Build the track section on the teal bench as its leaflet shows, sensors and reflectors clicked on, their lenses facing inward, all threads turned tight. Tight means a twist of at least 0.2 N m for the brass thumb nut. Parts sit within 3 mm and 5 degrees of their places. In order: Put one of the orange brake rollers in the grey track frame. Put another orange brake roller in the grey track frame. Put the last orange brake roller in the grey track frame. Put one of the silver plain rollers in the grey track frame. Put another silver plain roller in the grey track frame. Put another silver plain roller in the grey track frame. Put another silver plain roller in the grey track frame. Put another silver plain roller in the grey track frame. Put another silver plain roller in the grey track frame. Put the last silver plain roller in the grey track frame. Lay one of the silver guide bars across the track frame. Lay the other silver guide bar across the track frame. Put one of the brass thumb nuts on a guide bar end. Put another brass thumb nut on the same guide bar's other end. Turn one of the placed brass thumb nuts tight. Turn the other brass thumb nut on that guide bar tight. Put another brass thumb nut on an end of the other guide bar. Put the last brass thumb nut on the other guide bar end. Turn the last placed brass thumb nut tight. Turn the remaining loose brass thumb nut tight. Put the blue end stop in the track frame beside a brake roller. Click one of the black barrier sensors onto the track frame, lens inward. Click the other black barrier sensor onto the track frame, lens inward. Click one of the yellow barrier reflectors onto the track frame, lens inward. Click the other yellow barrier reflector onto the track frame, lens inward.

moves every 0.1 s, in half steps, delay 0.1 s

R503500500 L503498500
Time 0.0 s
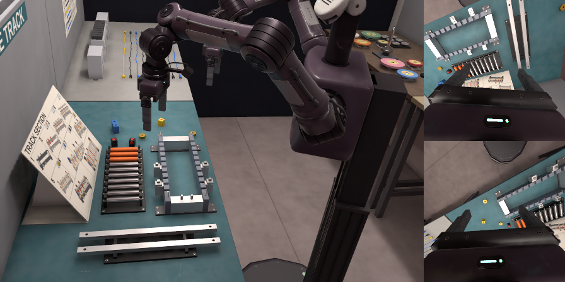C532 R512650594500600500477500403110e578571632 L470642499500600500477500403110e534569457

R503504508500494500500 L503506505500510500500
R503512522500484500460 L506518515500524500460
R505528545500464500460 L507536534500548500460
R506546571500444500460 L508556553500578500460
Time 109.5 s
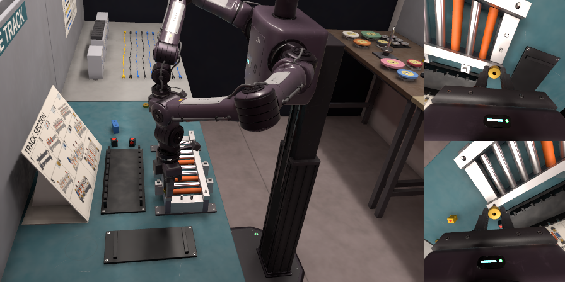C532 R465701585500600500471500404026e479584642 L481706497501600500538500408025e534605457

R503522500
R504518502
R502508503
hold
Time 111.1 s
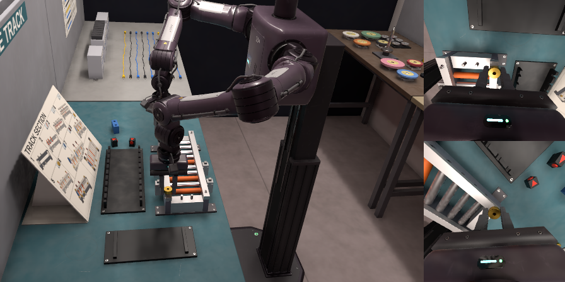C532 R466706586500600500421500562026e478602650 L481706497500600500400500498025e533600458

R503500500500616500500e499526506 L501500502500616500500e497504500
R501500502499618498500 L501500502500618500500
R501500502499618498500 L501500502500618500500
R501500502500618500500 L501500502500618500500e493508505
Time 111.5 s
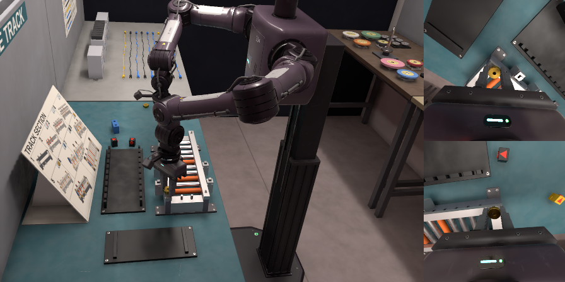C532 R466706585500600500510500600026e478610653 L481706497500600500445500583025e532600458

R501500502500618500500e498502494 L501500502500618500500
R501500502500618500500 L501500502500616500500e492504506
R501500502500616500500e498498494 L501500502499616498500
R501500502500618500500e498498494 L501500502500618500500
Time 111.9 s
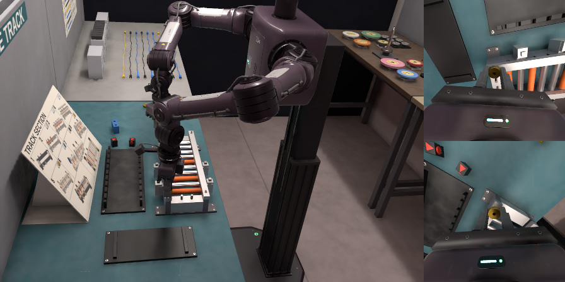C532 R466706585500600500584500554026e478610653 L481706497500600500530500595025e532600458

R501500502500616500500e500506497 L501500502500618500500e497506502
R501500502500616500500e499506496 L501500502500618500500
R501500502500618500500e501508502 L501500502500618500500
R501500502498618501500e500500500 L502500503500616500500e489494508
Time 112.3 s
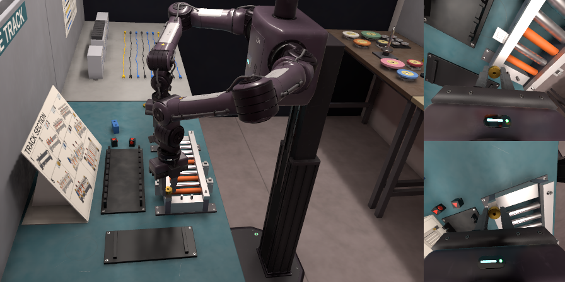C532 R466706585500600500598500479026e478611653 L481706497500600500589500546025e532600458

R501500502500610500510e500500500 L502500503500610500510
R501500502500578500507 L502500503500578500508
R503500500500540500500 L502500503499540498500
R503500500498516501500 L502500503499516498500
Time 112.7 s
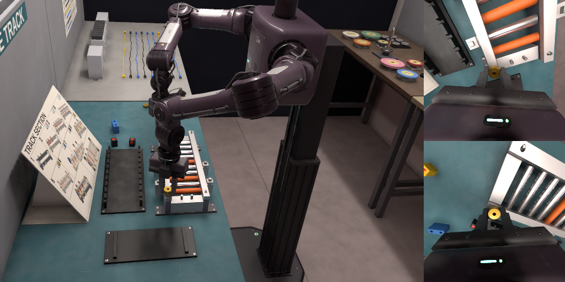C532 R465706585500600500553500415027e478612653 L481706497500600500595500468032e531598459

L501500502500504500500
R502498503500500500500 L503498500
hold
hold
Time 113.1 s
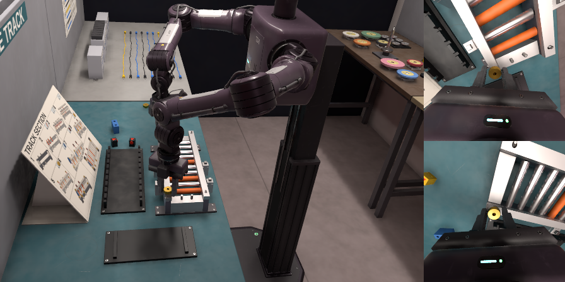C532 R466706585500600500550500413033e478612653 L481706497500600499593500464033e531598459

R501500502
hold
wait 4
L504498502
hold
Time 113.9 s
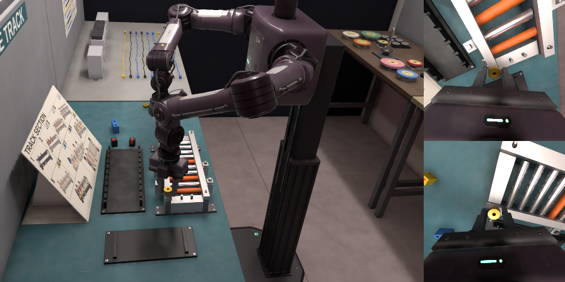C532 R466706585500600500550500413033e478612653 L481706497500600499594500465033e531598459

L503498500
hold
hold
R502498503500454500500e497486492 L501498502500452500500
R502498503500408500500 L501498502500404500500
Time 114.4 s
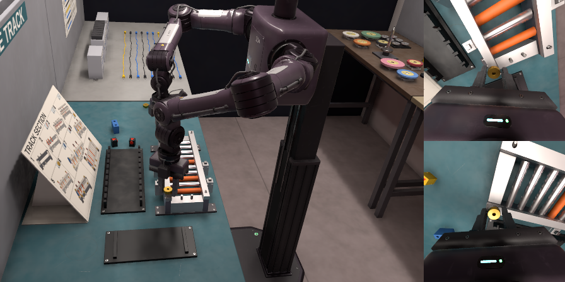C532 R466706585500600500554500416033e478611653 L481706497500600499595500469033e532599459

R503498500500394500500 L503500500500386500500
R503500500500394500500e495476486 L503498500498386501500
R502500503500392500500 L501498502498386501500
R501498502500392500500 L502498503500386500500e498514501
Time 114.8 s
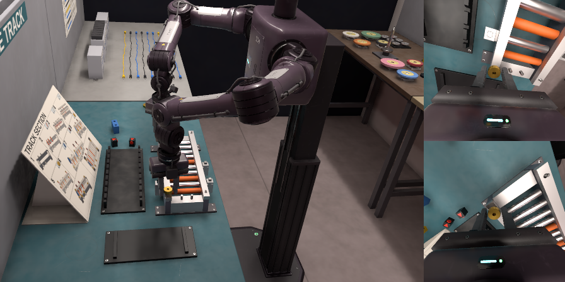C532 R466707585500600500596500471033e478607652 L481706496500600499591500542033e533602458

R501498502500392500500e498474490 L501498502500386500500
R502498503500392500500 L501498502498386501500
R503498500498392501500 L501498502498386501500
R504500502500394500500e499474481 L503500500498386501500
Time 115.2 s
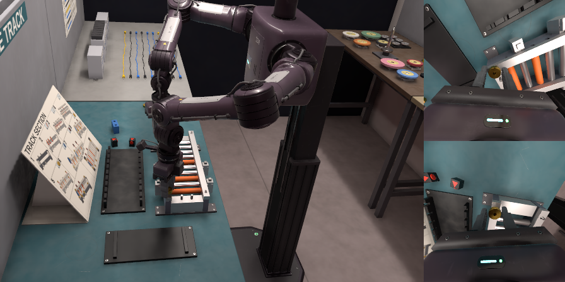C532 R466706585500600500581500559033e477601649 L481706496501600499515500599033e534605457

R501498502500394500500 L502498503500384503500
R501498502500392500500 L502498503500386500500
R502498503500392500500e501474480 L501498502500386500500
R501498502498392501500 L501498502498386501500
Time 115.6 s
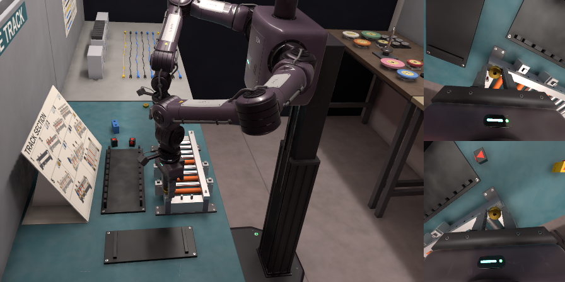C532 R466706585500600500522500598033e477596646 L481706496500600500442500582033e535608456

R501500502498392501500 L504498502498386501500e498510501
R502500503500394500500e500492490 L502498503500386500500
R502498503500394500500e499504496 L501498502500386500500
R502498503500392500500e500500500 L501500502500386500500
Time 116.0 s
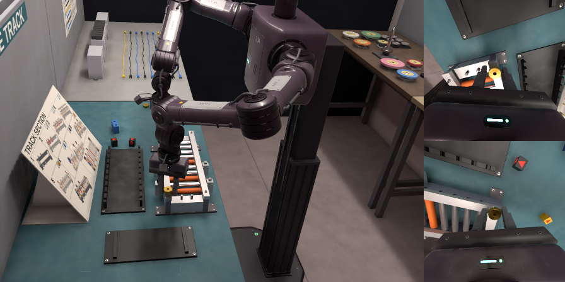C532 R466706585500600500435500576033e478591643 L481706496500600500400500497033e536611456

R501498502500392500500e499504498 L502498503498386501500
R501500502500392500500e499504498 L502498503498386501500
R502500503500392500500e499504498 L502498503500386500500
R504498502500392500500e499498496 L501498502500384500500
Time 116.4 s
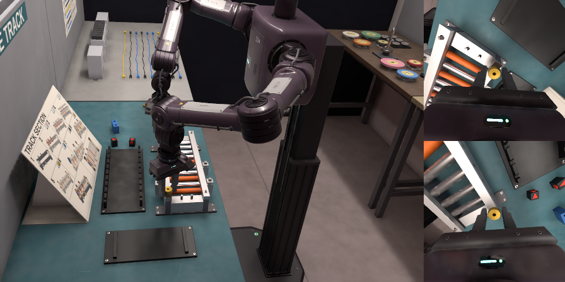C532 R465707585500600500400500504033e478591643 L481706496500600499438500422033e537613456

R503498500500392500500e499500496 L501498502500384500500
R501498502500398500485e499502496 L502498503500392500485
R501500504500430500500 L504498502500426500500
R502500503500462500500 L501498502498462501500
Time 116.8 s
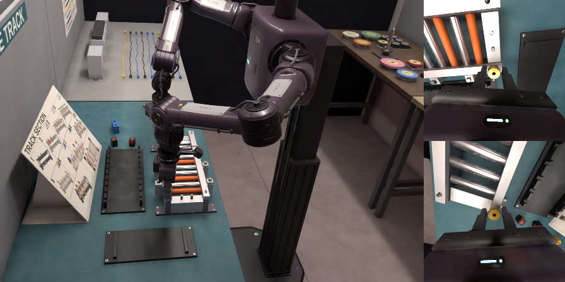C532 R466706585500600500426500433033e478590643 L481706496501600500515500401033e537615456

R502498503500484500500 L502500503498484501500
R501498502 L502498503
L503498500500500500500
hold
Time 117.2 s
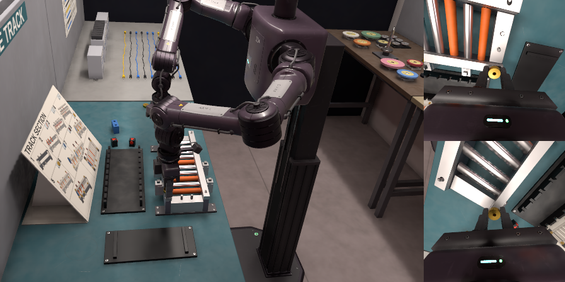C532 R466707585500600500434500425026e478590642 L481706497500600499526499404026e537615456

hold
R501498502500500500490 L503498500500500500490
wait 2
R501498502498548501500 L503498500500548500500
R501498502498596501500 L503498500500598500500e492490503
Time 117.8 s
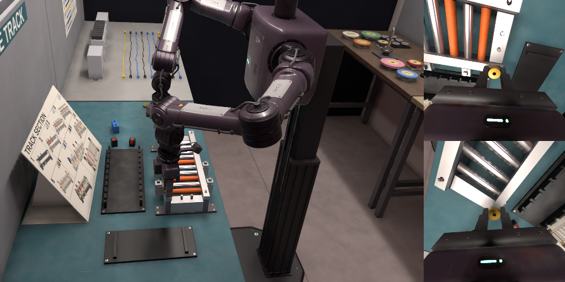C532 R466707585500600500430500428026e478590642 L481706497500600500522500402026e537615456

R501498502500612500500 L503498500500614500500
R501498502500614500500 L503498500500616500500
R501498502498614501500 L503498500500616500500e486486505
R502498503498612501500 L503498500500616500500
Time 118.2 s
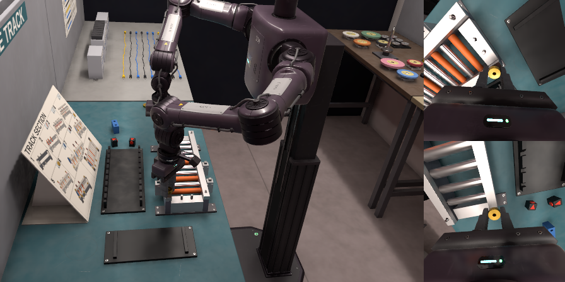C532 R466707585500600500401500517026e477599648 L481707497500600500432500427025e536612456

R502498503500612500500e500528510 L503498500500616500500
R502498503500612500500 L503498500500614500500
R502498503500614500500 L503498500500614500500
R504498502500614500500 L503498500498616501500
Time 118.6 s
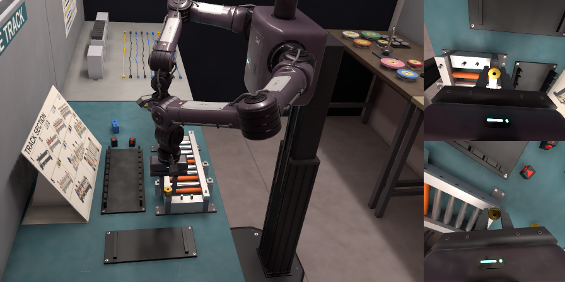C532 R465707585500600500440500580026e478603650 L481707497500600500400500495025e536610456

R504498502500612500500e502520506 L503498500498616501500
R504498502500612500500 L503498500499614498500
R503498500500614500500 L503498500500614500500
R503498500500614500500e501518502 L503498500500614500500e489486505
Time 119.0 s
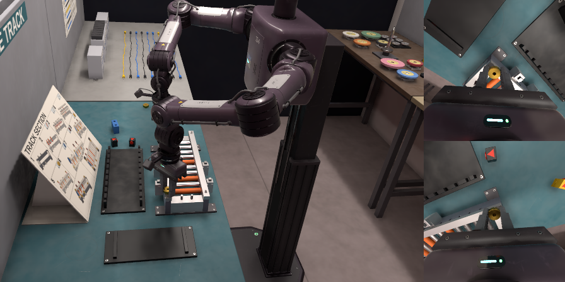C532 R465707585500600500522500598025e478609652 L481707497500600500433500574025e535608456

R503498500500612500500e500498500 L503498500500614500500
R503498500500612500500 L503498500500616500500
R503498500500614500500e500500500 L503498500500616500500
R503498500498614501500e500500500 L503498500500614500500
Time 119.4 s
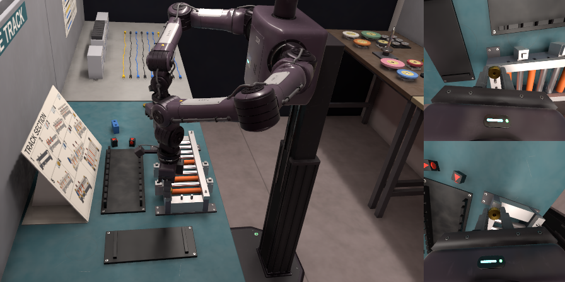C532 R466707586500600500593500537026e478611653 L481707497500600500525500597025e534605457

R503498500500612500500e500500500 L503498500500614500500
R503498500500614500500e500500500 L503498500500616500500
R503498500500614500500e499504496 L503498500499616498500
R502498499500614500500e500498500 L503498500499614498500
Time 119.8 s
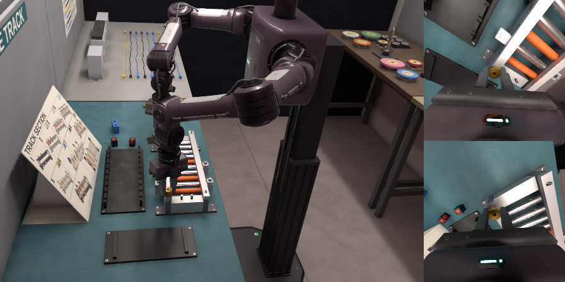C532 R466707586500600500588500453025e478611653 L481707497500600500591500542025e533601458

R500498500498614501500e500502500 L503498500500614500500
R500498500500606500510 L503498500500608500510
R500498500500574500508 L503498500499576498508
R501498502498540501500 L503498500499540498500
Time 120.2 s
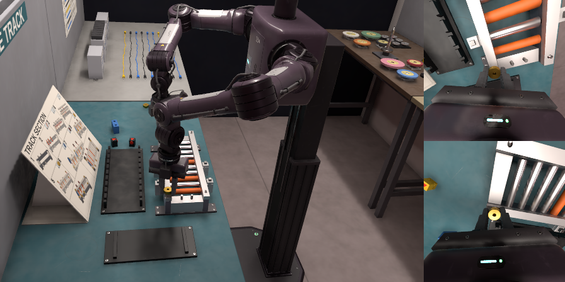C532 R466707585500600500533500406029e478613653 L481707497500600499595500469025e532599459

R501498502498516501500 L503498500500516500500
hold
hold
hold
hold
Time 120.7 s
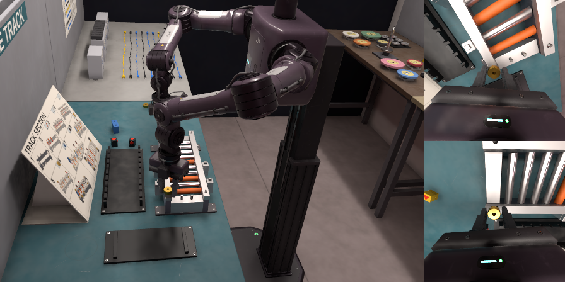C532 R466707585500600500526500404033e479614654 L481707496500600499593500463033e532599459

hold
R502500503500452500500 L501498502500452500500
R504498502500404500500e494476487 L503498500500402500500e499510498
R503498500500388500500 L503498500500386500500
R501498502500388500500 L502498503500386500500
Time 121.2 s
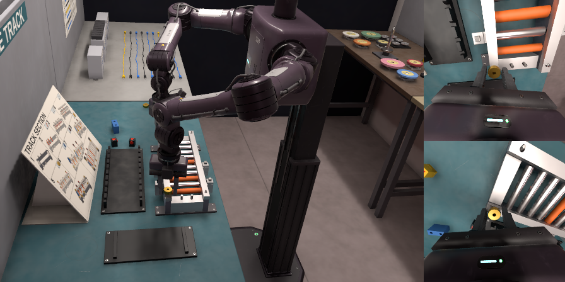C532 R466707585500600500567500426034e478611653 L481707496500600500600500509033e532600458

R501498502500388500500 L502498503498384501500
R501498502498388501500e498470487 L501498502498386501500
R501498502498386501500 L501498502500386500500e498512501
R502498503501386502500 L501498502498384501500
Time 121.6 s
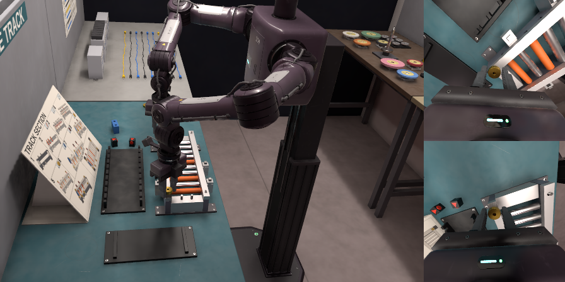C532 R465707585500600500600500503034e478606651 L481707496501600500557500582033e533604457

R504498502501388502500 L503498500498384501500
R501498502500388500500e498472484 L504498502500386500500e497510500
R501500502500386500500 L502498503500386500500
R501500502500388500500 L501498502498386501500
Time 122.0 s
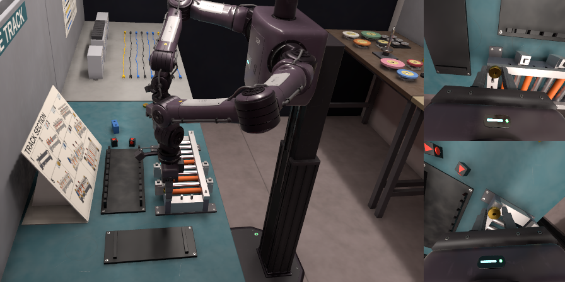C532 R466706585500600500563500578034e477600648 L481706496501600500472500596033e534606457

R502500503500388500500e501472480 L501500502498384501500
R502498503498386501500 L501498502498384501500
R501498502500386500500 L504498502500386500500
R502498503500388500500e501488487 L502498503500386500500e498508501
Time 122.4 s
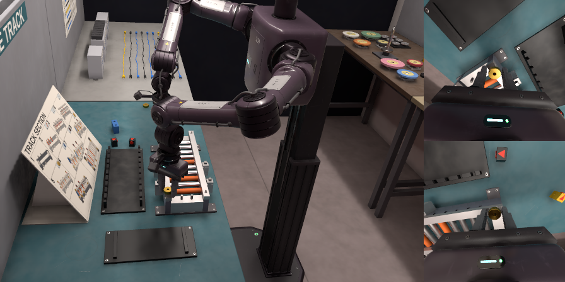C532 R466707585500600500471500596034e478592644 L481707496501600500404501530033e536610456

R501498502500388500500e499498496 L501498502498384501500
R501498502500388500500e499500498 L502498503498386501500
R502498503500386500500e499506498 L502498503500386500500
R502500503500386500500 L502498503500386500500
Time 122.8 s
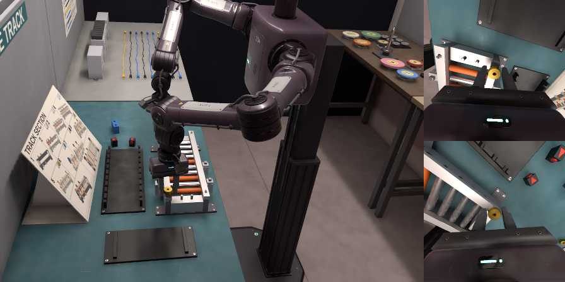C532 R466706585500600500408500540034e478592644 L481707496500600500416500445033e536611456

R503500500500388500500e499502498 L502498503500384500500
R503498500500388500500e499504498 L501498502498384501500
R502500503500388500500e500502503 L501500502498386501500
R501498502500394500485 L502498503500392500485
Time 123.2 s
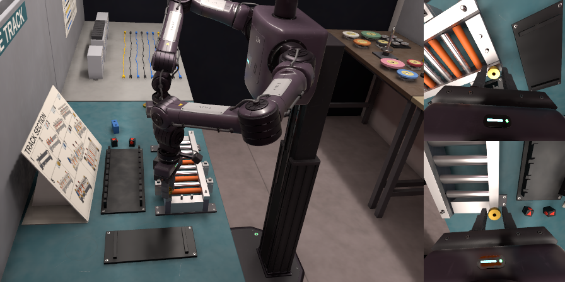C532 R466707585500600500410500456034e478591643 L481707496500600499489499401033e537614456

R502498503500426500500e500498493 L502498503500424500500
R502498503500460500500 L501498502500462500500
L501498502500484500500
R500500503500496500500
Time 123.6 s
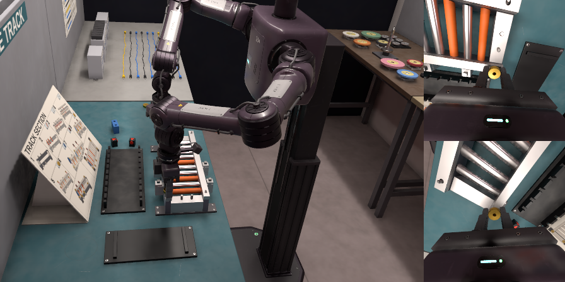C532 R466707585500600500432500426026e478590643 L481707497501600500526499404026e537615456

hold
hold
R500500503500502500490 L503498500500502500490
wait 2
R500500503500548500500 L503498500500548500500
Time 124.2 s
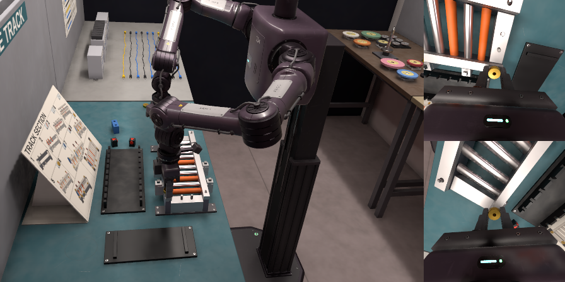C532 R466707585500600500433500426026e478590643 L481707497501600500527500404026e537615456

R501500502500596500500 L503498500500598500500e494490502
R501500502500614500500 L503498500500616500500
R502500503500614500500 L503498500500616500500
R502500503500614500500 L503498500500616500500e492490503
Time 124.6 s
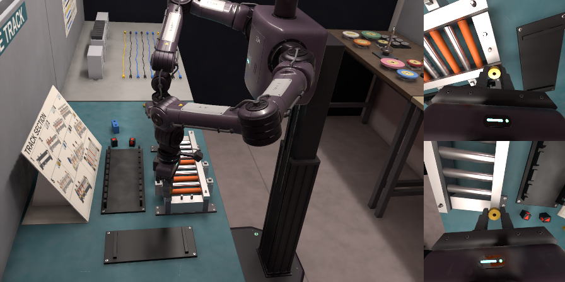C532 R466707585500600500403500474026e477595646 L481707497500600500470500405025e537614456

R502500503500614500500 L503498500500616500500
R502500503500614500500 L503498500500616500500
R502500503500612500500 L503498500500614500500e486484505
R502500503500612500500e500522510 L503498500500614500500
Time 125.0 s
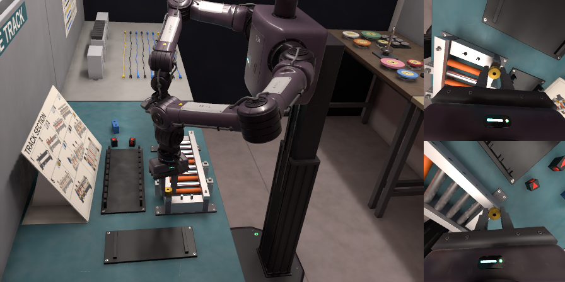C532 R465707585500600500425500566026e477604650 L481707496500600500404500473025e536610456

R504500502500612500500 L503498500500616500500e489488505
R504500502500612500500 L503498500500616500500
R504500502500614500500 L503498500500614500500
R504500502500614500500 L503498500500614500500
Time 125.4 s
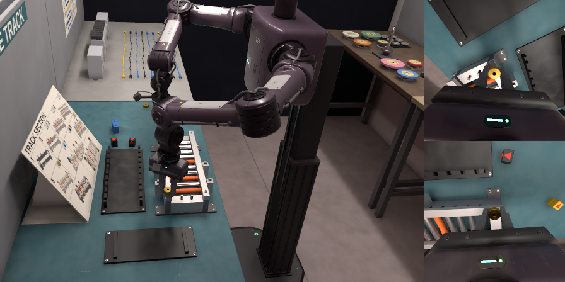C532 R465707585500600500490500600026e478608652 L481707496500600500412500548025e535609456

R503500500500612500500e502522503 L503498500500616500500
R503500500500612500500e499502496 L503498500500616500500
R503500500500614500500e498498494 L503498500500614500500
R503500500500614500500e498498494 L503498500500614500500
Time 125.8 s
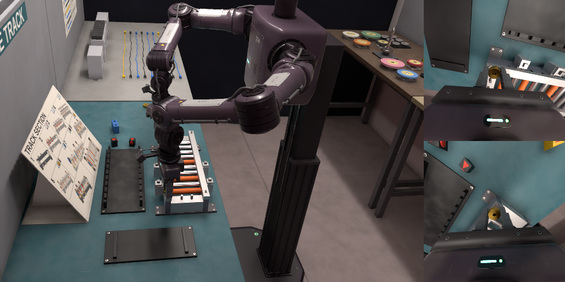C532 R465707586500600500577500564026e478611653 L480707497500600500491500600025e534606457

R503500500500614500500e500502500 L503498500500616500500
R503500500500612500500e500500500 L503498500500616500500
R503500500500612500500e498496494 L503498500500614500500
R502500499500614500500 L503498500500616500500
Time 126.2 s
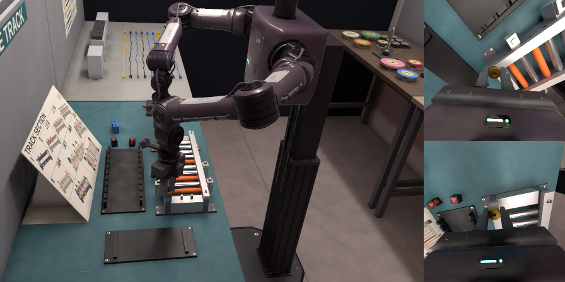C532 R466707586500600500599500483026e478611653 L480707497500600500571500570025e533603458

R502500499500614500500e500502500 L503498500499616498500
R500500500498614501500 L503498500499614498500e485482510
R500500500498606501510 L503498500500608500510
R500500500500574500507e502514503 L503498500500576500508
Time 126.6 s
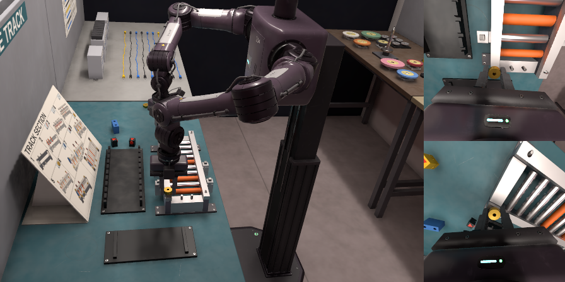C532 R466707586500600500551500414026e479613653 L481707497500600499600500490025e532599459

R500500500500540500500 L503498500500540500500
R500500500498516501500 L503498500499516498500
R500500500498504501500
L503498500500500500500
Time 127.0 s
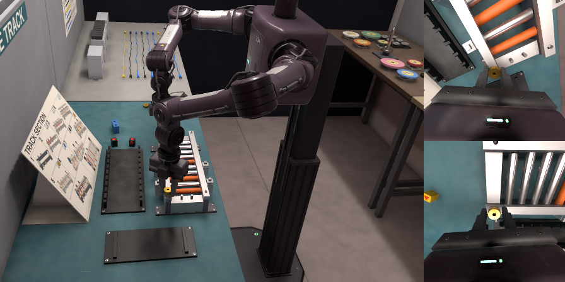C532 R465707585500600500526500403033e479614654 L481707496500600499593499463034e531598459

hold
hold
R502498503
R502498503
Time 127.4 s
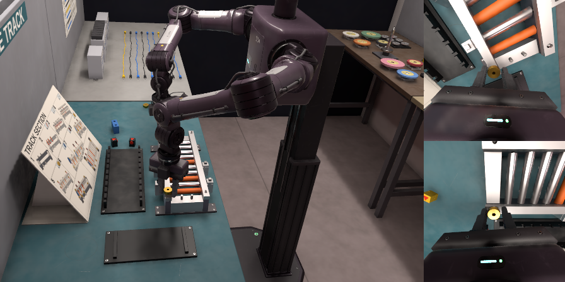C532 R466707585500600500526500403033e479614654 L481707496500600499593500463033e531598459

hold
hold
R501498502500452500500 L502498503500452500500
R501498502500404500500e496480491 L502498503500402500500
R503498500500388500500 L501498502498386501500
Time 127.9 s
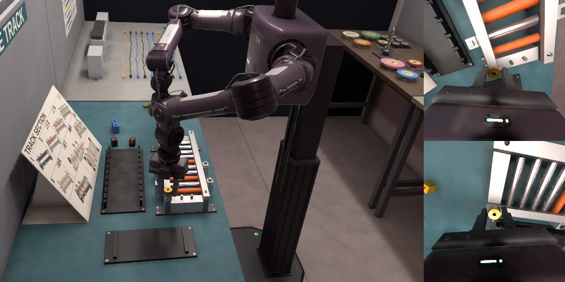C532 R466707585500600500549500413033e479613654 L481707497501600500599499488033e532599459

R501498502501388502500e495474486 L500498500498386501500
R502500503500386500500 L503498500501384502500
R502500503500386500500e496474488 L501498502501384502500e503512498
R503498500500388500500 L502498503498386501500
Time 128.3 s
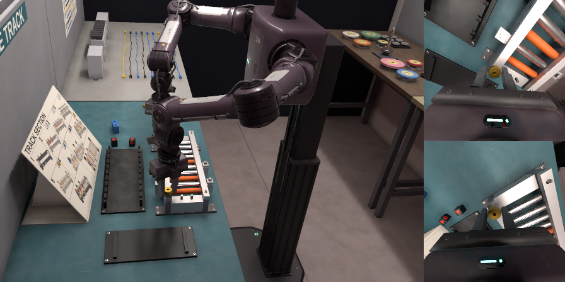C532 R466707585500600500598500481033e478608652 L481707496500600500573500569033e533603457

R501498502498388501500 L501498502498386501500
R502500503500388500500e498472487 L504500502500386500500
R502498503500386500500 L502498503500384500500
R501498502500386500500 L501498502498386501500e494508502
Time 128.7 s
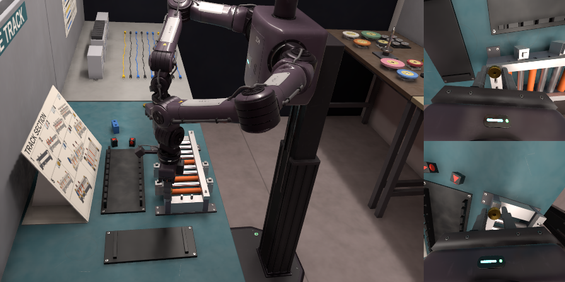C532 R466707585500600500571500570033e477600648 L481707497500600500483500598033e535607457

R501498502498386501500e500472483 L503498500498386501500
R501498502498388501500 L500498503500386500500
R502498503500388500500 L502498503500384500500
R504500502500388500500 L504498502500384500500
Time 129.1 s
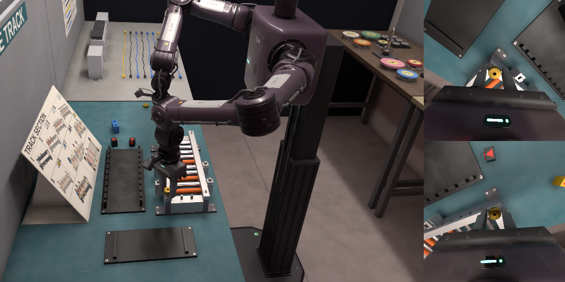C532 R466707585500600500493500600033e478594645 L481707496500600500413501550033e535609456

R501498502498386501500e501484484 L503498500498386501500
R502498503498386501500e501492494 L501498502498386501500
R502498503500388500500e499500496 L502498503500386500500
R502500503500388500500e499506498 L502498503500384500500
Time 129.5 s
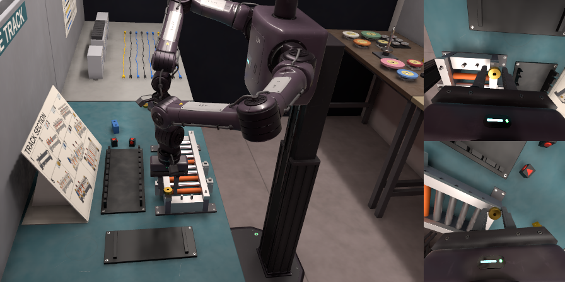C532 R466707585500600500426500567033e478591644 L481707496500600500403500475033e536611456

R501500502500386500500e499500496 L502500503500384500500
R501498502500386500500e499502498 L501498502500386500500
R501498502498388501500e499506498 L501498502498386501500
R502500503498388501500e500500500 L502498503498386501500
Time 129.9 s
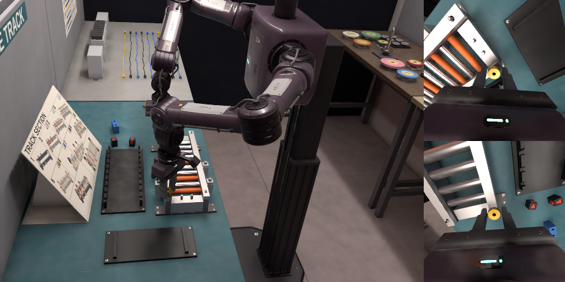C532 R466707585500600500403500477033e478591644 L481707496500600499467500405033e537614456

R502500503500394500486e499506498 L503498505500392500485
R502498503500426500500 L501498502500424500500
R501498502500460500500e499504498 L503500500500460500500
R503498500500484500500 L501498502500484500500
